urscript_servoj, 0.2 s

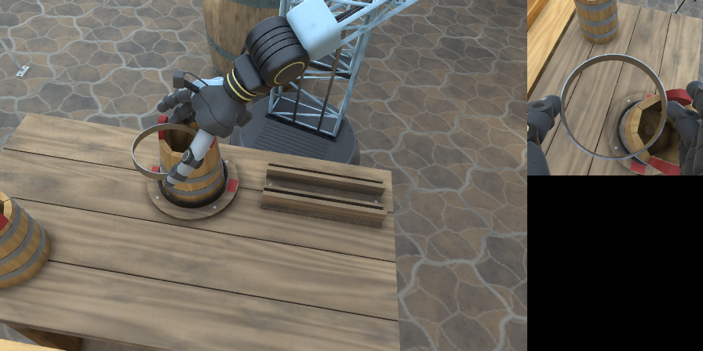R joints -53 68 -68 107 54 25 121, 794 -71 1026, 35 -56 -75, -87 -49 -5, 129, tips 0 -78 177, 30 94 176, 0 74 180, -30 97 176. Torso joints 620. Base. Camera 1201 246 1630, -56 -18 -81, -39 92 7
servoj([-0.9267, 1.1932, -1.1811, 1.8639, 0.9426, 0.4278, 2.1203])
rq_move(38)
set_thumb([0.000, -0.078, 0.177])
set_index([0.030, 0.094, 0.176])
set_middle([0.000, 0.074, 0.180])
set_ring([-0.030, 0.097, 0.176])
set_torso([0.620])
set_base([0.000, 0.000, 0.0000])

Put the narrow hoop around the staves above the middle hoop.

servoj([-0.9882, 1.1583, -1.1986, 1.9939, 0.9512, 0.4011, 2.1314])
rq_move(63)
set_thumb([0.000, -0.052, 0.179])
set_middle([0.000, 0.034, 0.180])
set_ring([-0.030, 0.096, 0.176])
set_base([0.000, 0.000, 0.0004])
